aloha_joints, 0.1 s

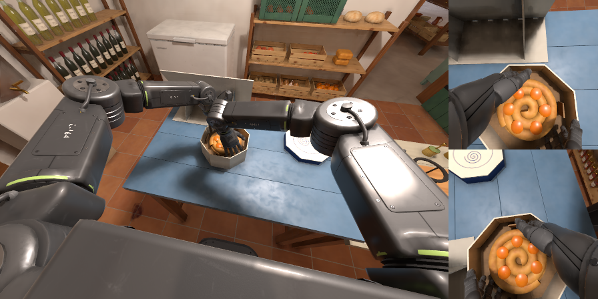R joints 88 -1 -107 76 -103 79 42, 544 70 107, 65 26 -72, -47 -60 -64, 32, tips 57 73 72, 27 114 88, 5 122 92, -19 116 88, -39 97 77. L joints 90 31 -109 77 -78 57 -101, 570 92 108, -40 -57 -72, -69 -32 65, 32, tips 58 -74 72, 28 -114 88, 5 -122 92, -18 -115 88, -40 -97 77. Torso joints 756. Base. Camera 127 15 597, 58 11 -81, 18 -98 0
[1.572, 0.542, -1.905, 1.347, -1.358, 0.993, -1.755, 0.40, 0.058, -0.074, 0.072, 0.028, -0.114, 0.088, 0.005, -0.122, 0.092, -0.018, -0.115, 0.088, -0.040, -0.097, 0.077, 1.542, -0.024, -1.868, 1.331, -1.798, 1.384, 0.735, 0.40, 0.057, 0.073, 0.072, 0.027, 0.114, 0.088, 0.005, 0.122, 0.092, -0.019, 0.116, 0.088, -0.039, 0.097, 0.077, 0.756, 0.000, 0.000, 0.000]

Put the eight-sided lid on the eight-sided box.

[1.590, 0.548, -1.902, 1.362, -1.354, 1.007, -1.746, 0.40, 0.058, -0.074, 0.072, 0.027, -0.114, 0.088, 0.005, -0.122, 0.092, -0.019, -0.115, 0.088, -0.040, -0.096, 0.077, 1.567, -0.021, -1.869, 1.343, -1.775, 1.388, 0.736, 0.41, 0.057, 0.073, 0.072, 0.027, 0.114, 0.087, 0.004, 0.123, 0.092, -0.019, 0.116, 0.088, -0.039, 0.097, 0.077, 0.758, 0.000, 0.000, -0.001]
